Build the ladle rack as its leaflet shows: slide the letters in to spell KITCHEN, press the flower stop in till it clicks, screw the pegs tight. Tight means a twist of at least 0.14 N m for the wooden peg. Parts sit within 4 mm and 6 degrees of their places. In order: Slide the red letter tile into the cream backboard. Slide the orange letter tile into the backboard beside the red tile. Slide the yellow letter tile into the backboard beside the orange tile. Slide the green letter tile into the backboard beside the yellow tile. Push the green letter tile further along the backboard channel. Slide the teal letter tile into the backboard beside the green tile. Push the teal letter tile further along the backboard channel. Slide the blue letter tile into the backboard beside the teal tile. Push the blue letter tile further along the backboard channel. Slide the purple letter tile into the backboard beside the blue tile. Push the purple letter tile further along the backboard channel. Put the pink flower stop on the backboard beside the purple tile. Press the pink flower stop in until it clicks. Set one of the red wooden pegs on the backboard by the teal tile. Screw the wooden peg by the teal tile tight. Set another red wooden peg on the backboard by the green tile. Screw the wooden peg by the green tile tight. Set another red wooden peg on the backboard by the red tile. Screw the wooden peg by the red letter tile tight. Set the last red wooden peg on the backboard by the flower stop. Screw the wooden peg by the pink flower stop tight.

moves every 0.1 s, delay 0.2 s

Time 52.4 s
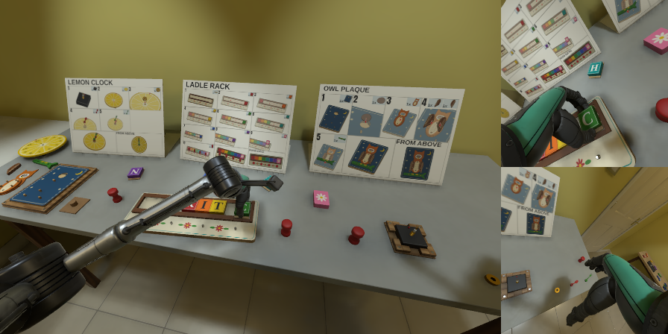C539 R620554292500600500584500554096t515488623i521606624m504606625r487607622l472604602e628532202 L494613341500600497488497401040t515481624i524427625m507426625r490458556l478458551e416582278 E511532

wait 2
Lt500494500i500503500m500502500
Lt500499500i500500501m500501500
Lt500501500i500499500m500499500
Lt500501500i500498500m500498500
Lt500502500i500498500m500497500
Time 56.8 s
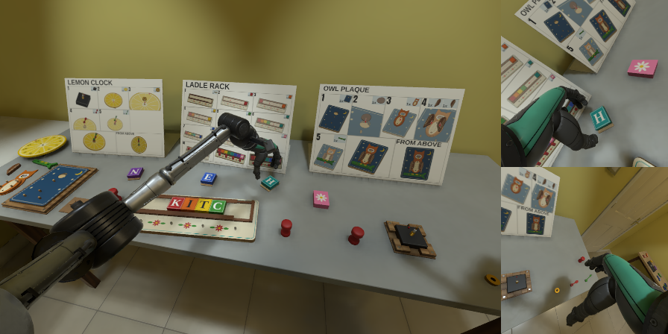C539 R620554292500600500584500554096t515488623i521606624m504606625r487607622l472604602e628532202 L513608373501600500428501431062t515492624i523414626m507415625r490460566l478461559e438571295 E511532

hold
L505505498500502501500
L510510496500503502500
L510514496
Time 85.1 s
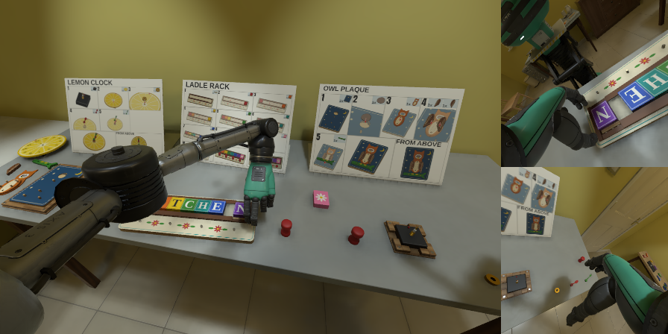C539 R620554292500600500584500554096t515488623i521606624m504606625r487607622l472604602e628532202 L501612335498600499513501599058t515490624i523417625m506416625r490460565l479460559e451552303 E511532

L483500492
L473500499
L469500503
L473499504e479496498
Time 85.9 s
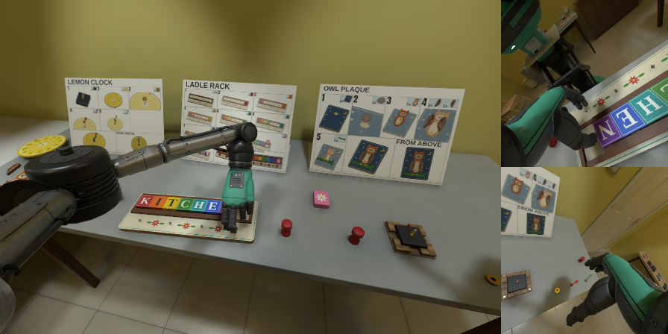C539 R620554292500600500584500554096t515488623i521606624m504606625r487607622l472604602e628532202 L487612332499600499513501599058t515490624i523417625m506417625r490460566l479460559e435550302 E511532

hold
L502487501500498500500
L506476502500494500500t500503500i500497500m500497500e499488502
L514475505500481500500t500507500i500492500m500493500e500488502
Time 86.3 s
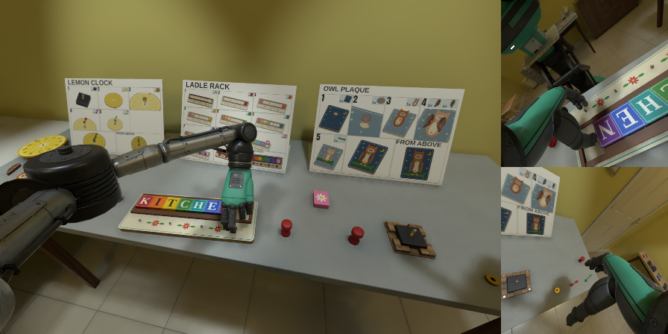C539 R620554292500600500584500554096t515488623i521606624m504606625r487607622l472604602e628532202 L488611332499600499512501599058t515490624i523417625m506417625r490460566l479460559e435550302 E511532

L521482507500469500500e499494501
L525489509500462500500e498499500
L526493510500461500500
L527496510501461500500
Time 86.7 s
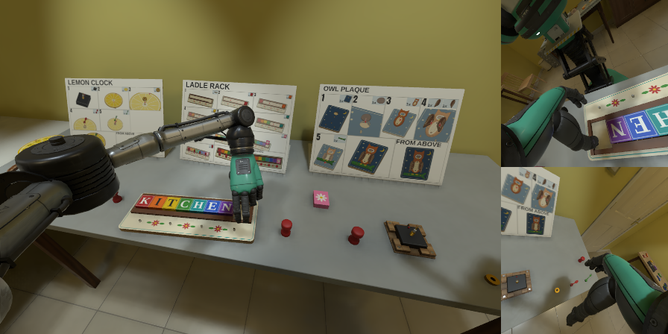C539 R620554292500600500584500554096t515488623i521606624m504606625r487607622l472604602e628532202 L495603334498600499475501597071t515496624i523410625m506410625r490460566l479460559e435546303 E511532

L527497510501461500500
L527498510501461499500e488501498
L528499510501461499500e488499498
L528499510501460499500
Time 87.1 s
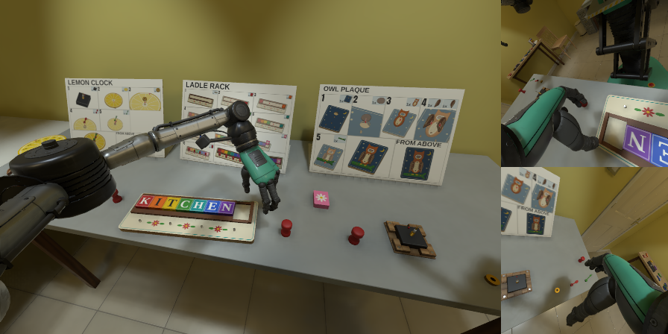C539 R620554292500600500584500554096t515488623i521606624m504606625r487607622l472604602e628532202 L506602338498600499428499570072t515496624i523410625m506410625r490460566l479460559e432547302 E511532

L528499510501460499500
L527499510501461500500
L528499510501461500500e497491501
L529499510501461499500e501486502
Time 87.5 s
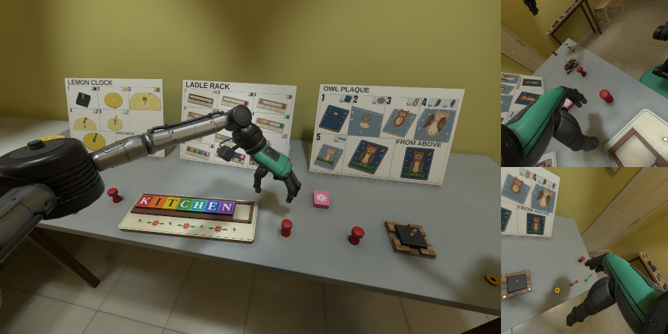C539 R620554292500600500584500554096t515488623i521606624m504606625r487607622l472604602e628532202 L518602342498600499402498521072t515496624i523410625m506410625r490460566l479460559e429547301 E511532

L529499510502461499500
L529499509502461499500
L529500508501461500500
L529500509501461500500
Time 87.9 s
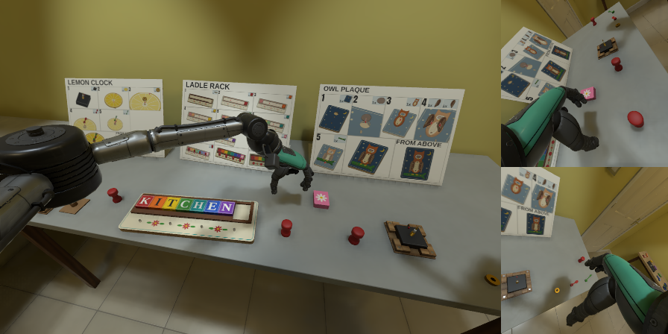C539 R620554292500600500584500554096t515488623i521606624m504606625r487607622l472604602e628532202 L529602346498600498406498466072t515496624i523410625m506410625r490460566l479460559e432541303 E511532

L529500509501461500500
L529502509502460500500
L528504509502461500500e548497500
L525506508501464500500
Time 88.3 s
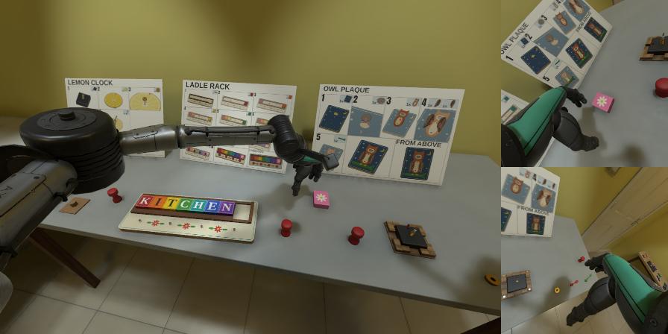C539 R620554292500600500584500554096t515488623i521606624m504606625r487607622l472604602e628532202 L541602350499600498438498422072t515496624i523410625m506410625r490460566l479460559e446537305 E511532

L522509507501468501500
L516514505501477501500
L511517503501487501500
L504512501501494500500
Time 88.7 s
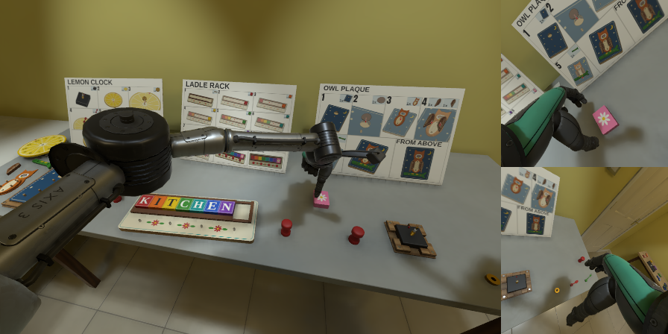C539 R620554292500600500584500554096t515488623i521606624m504606625r487607622l472604602e628532202 L550606353499600498477498403072t515496624i523410625m506410625r490460566l479460559e464539302 E511532

L501505500
hold
hold
L503505497501502500500
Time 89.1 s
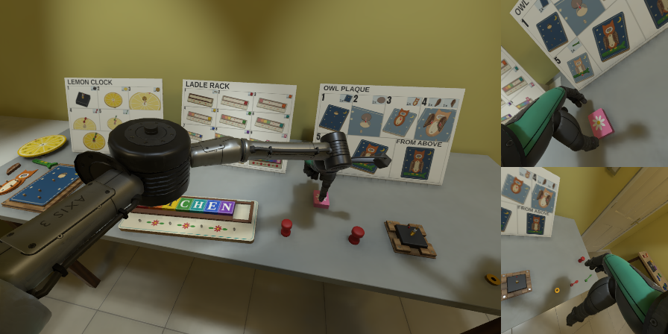C539 R620554292500600500584500554096t515488623i521606624m504606625r487607622l472604602e628532202 L551609354499600499482499402072t515496624i523410625m506410625r490460566l479460559e467541301 E511532

L505510494501503500500
L504515494
L502516497501501500500t500497500i500503500m500503500
L501515499t500491500i500509500m500508500
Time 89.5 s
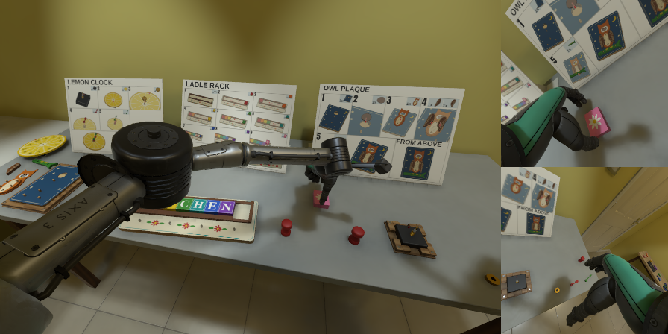C539 R620554292500600500584500554096t515488623i521606624m504606625r487607622l472604602e628532202 L552612352499600500479500402072t515496624i523410625m506410625r490460566l479460559e468543301 E511532

L500511499t500488500i500512500m500512500
L500506500t500489500i500512500m500512500e502500499
L500503500t500499500i500501500m500501500
L500502500t501496500i500501500m500500499r500500499
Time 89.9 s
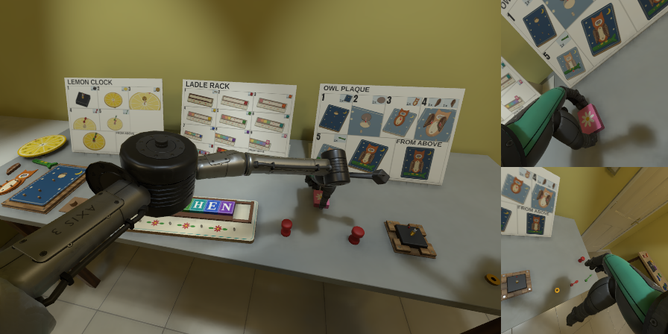C539 R620554292500600500584500554096t515488623i521606624m504606625r487607622l472604602e628532202 L552617352499600501479501402053t515488625i523420625m506420625r490460566l479460559e469545300 E511532

Lt501490499i500502500m500501499r500500497l500500497
Lt501489499i500504500m500504500
Lt501488499i500506500m500506500r500500497
L499498500i500508499r500500497l501499498
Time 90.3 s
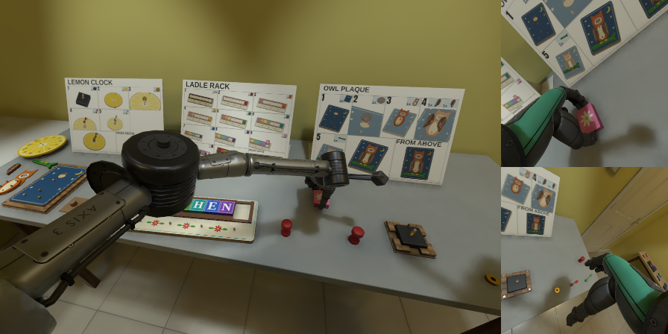C539 R620554292500600500584500554096t515488623i521606624m504606625r487607622l472604602e628532202 L553618352499600501479501402053t515487624i524419625m506419625r490460563l479460557e469545300 E511532

L499488500m500507499l501499498
L497476500t500488499m500506499r500500497l501499498
L487465498r500500497l500500498
L474463494499499500500e467476509
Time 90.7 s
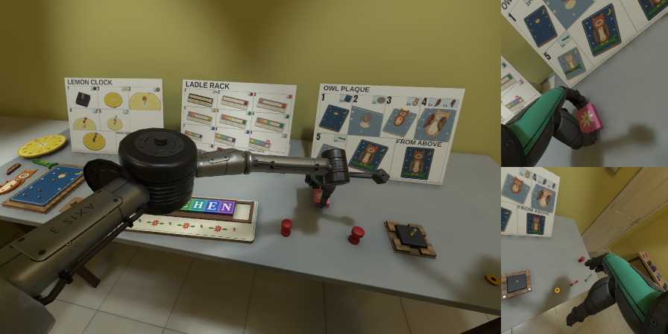C539 R620554292500600500584500554096t515488623i521606624m504606625r487607622l472604602e628532202 L552613352500600501479501402052t515487624i524420625m506420625r490460560l479459555e467543301 E511532

L461469492499498500500i499506500r500499497l500500498e457476509
L453478490e450481506
L448488490499498500500e446488502
L447492490r500499499l500499499e447491498
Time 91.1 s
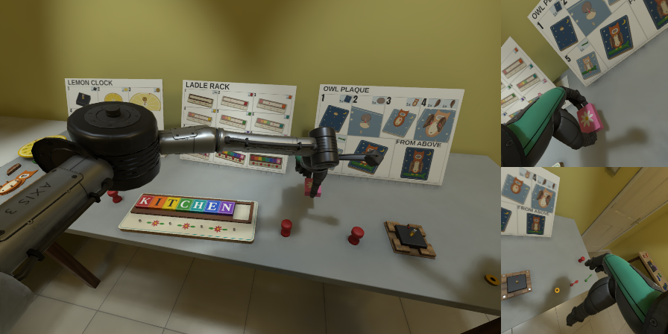C539 R620554292500600500584500554096t515488623i521606624m504606625r487607622l472604602e628532202 L538601349500600501481501402052t515487624i524420626m506420625r490459557l479459552e451534305 E511532

L447497489499498501500e448493494
L446500489499498501500e450495491
L446501489499498501500t501487499r499498499e452496488
L447503489e451498484
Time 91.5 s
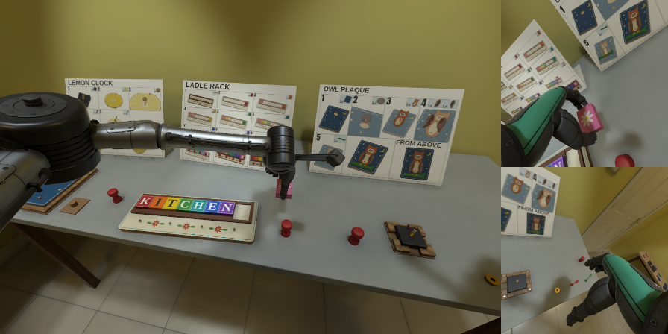C539 R620554292500600500584500554096t515488623i521606624m504606625r487607622l472604602e628532202 L516600345500600500484500401052t515487624i524420626m506420625r490458556l478458551e430532303 E511532

L451507490499498501500e457501483
L458512492e466504484
L473516494
L486517497
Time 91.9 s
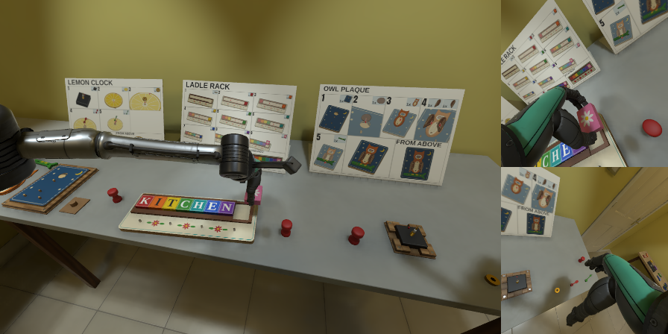C539 R620554292500600500584500554096t515488623i521606624m504606625r487607622l472604602e628532202 L497602340500600500486500401052t515487625i524420626m506420625r490457556l478458551e412532296 E511532

L494512499
hold
hold
hold
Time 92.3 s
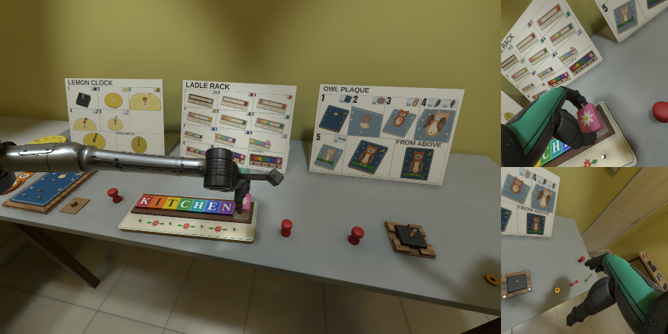C539 R620554292500600500584500554096t515488623i521606624m504606625r487607622l472604602e628532202 L493607340499600499486499401052t515487625i524420626m506420625r490457556l478458551e409534294 E511532

L500506497500499498500
L500511495500498497500
L499512496500498496500
L498508499500499497500
L498508500
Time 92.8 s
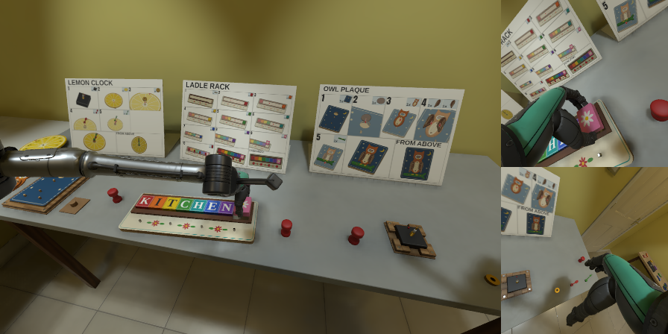C539 R620554292500600500584500554096t515488623i521606624m504606625r487607622l472604602e628532202 L493610338503600499488499401052t515487625i524420626m506420625r490457556l478458551e408536294 E511532

L499508500
L498505500
L497502500
L496500500499500500500
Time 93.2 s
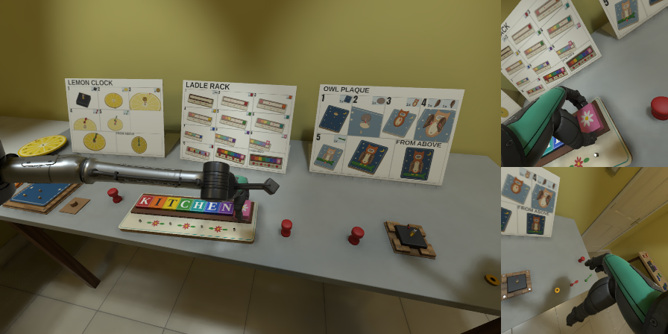C539 R620554292500600500584500554096t515488623i521606624m504606625r487607622l472604602e628532202 L492613338504600499488499401052t515487625i524420626m506420625r490457556l478458551e408537294 E511532

L497501500499500501500
L499502501497500504500
L501503502496500506500
L502502503
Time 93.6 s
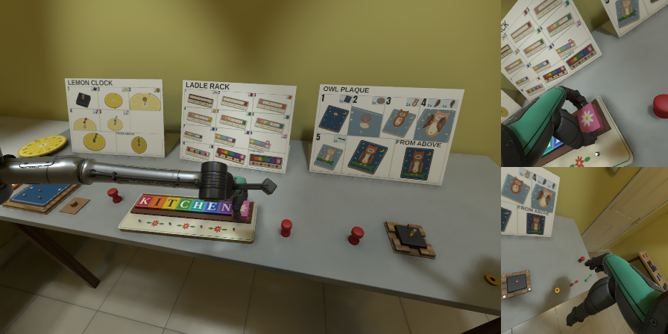C539 R620554292500600500584500554096t515488623i521606624m504606625r487607622l472604602e628532202 L491614338502600497488497401052t515487625i524420626m506420625r490457556l478458551e408537294 E511532

L502501503499500502500e506496504
L501500504
L501500503501500500500
L501501501503500499500
